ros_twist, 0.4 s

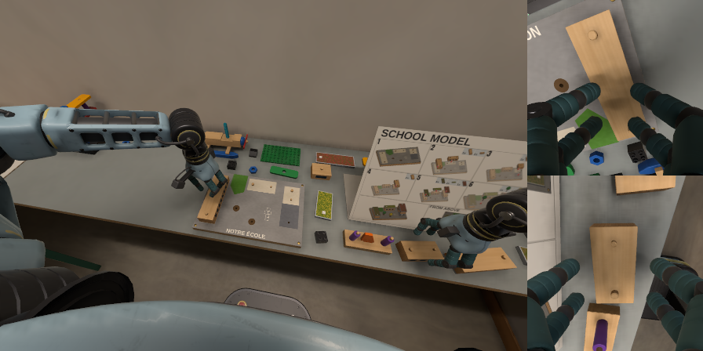R 349 -406 68, 0 0 -100, -99 -16 0, 62, tips 19 -39 131, 19 39 131, -19 39 131, -19 -39 131. L 408 230 102, 0 0 -100, 34 94 0, 26, tips 19 21 131, 19 -21 131, -19 -20 131, -19 21 131. Base. Camera 125 12 586, 59 10 -80, 17 -98 0

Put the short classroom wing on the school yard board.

right_twist: {linear: {x: 0.000, y: 0.001, z: -0.095}, angular: {x: 0.00, y: 0.00, z: 0.02}}
right_gripper: {position: 0.056}
right_thumb: {thumb_x: 0.000, thumb_y: 0.004, thumb_z: 0.000}
right_index: {index_x: 0.000, index_y: -0.004, index_z: 0.000}
right_middle: {middle_x: 0.000, middle_y: -0.005, middle_z: 0.000}
right_ring: {ring_x: 0.000, ring_y: 0.005, ring_z: 0.000}
left_twist: {linear: {x: 0.002, y: 0.002, z: -0.001}, angular: {x: 0.00, y: 0.00, z: 0.00}}
left_gripper: {position: 0.026}
left_thumb: {thumb_x: 0.000, thumb_y: 0.000, thumb_z: 0.000}
left_index: {index_x: 0.000, index_y: 0.000, index_z: 0.000}
left_middle: {middle_x: 0.000, middle_y: 0.000, middle_z: 0.000}
left_ring: {ring_x: 0.000, ring_y: 0.000, ring_z: 0.000}
cmd_vel: {linear: {x: 0.000, y: 0.000}, angular: {z: 0.000}}
